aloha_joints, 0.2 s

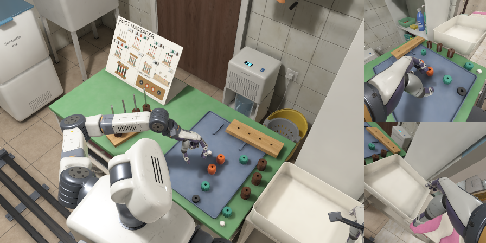R joints -33 70 76 117 86 -97 7, 354 -518 272, 0 0 -100, 100 0 0, 96, tips 15 -12 123, 21 106 124, 4 106 125, -13 107 122, -28 104 102. L joints 61 46 -66 115 78 -55 36, 468 30 105, -30 -39 -87, -80 60 0, 50, tips 16 -14 125, 24 -79 126, 6 -79 126, -10 -40 66, -22 -39 60. Torso joints 671. Base. Camera -203 -269 1186, 57 31 -76, 48 -88 0
[1.068, 0.795, -1.159, 2.010, 1.364, -0.954, 0.625, 0.52, 0.016, -0.014, 0.125, 0.024, -0.079, 0.126, 0.006, -0.079, 0.126, -0.010, -0.040, 0.066, -0.022, -0.039, 0.060, -0.573, 1.214, 1.320, 2.035, 1.498, -1.698, 0.117, 1.00, 0.015, -0.012, 0.123, 0.021, 0.106, 0.124, 0.004, 0.106, 0.125, -0.013, 0.107, 0.122, -0.028, 0.104, 0.102, 0.671, 0.000, 0.000, 0.000]

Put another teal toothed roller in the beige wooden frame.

[1.032, 0.708, -1.209, 2.076, 1.191, -0.946, 0.792, 0.52, 0.016, -0.015, 0.125, 0.024, -0.080, 0.126, 0.006, -0.079, 0.126, -0.010, -0.040, 0.066, -0.021, -0.039, 0.060, -0.572, 1.214, 1.320, 2.034, 1.499, -1.698, 0.117, 1.00, 0.015, -0.012, 0.123, 0.021, 0.106, 0.124, 0.004, 0.106, 0.125, -0.013, 0.107, 0.122, -0.028, 0.104, 0.102, 0.671, 0.000, 0.000, 0.000]
